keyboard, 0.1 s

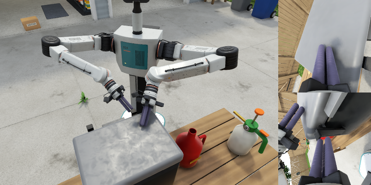R -54 722 688, 65 53 -55, -76 42 -49, 8. L 13 680 552, -26 55 -79, -73 42 53, 8. Camera 1056, -1 66 75, 100 1 0

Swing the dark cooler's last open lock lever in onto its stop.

R> d2 s4 x8 L> a1 w1 x8
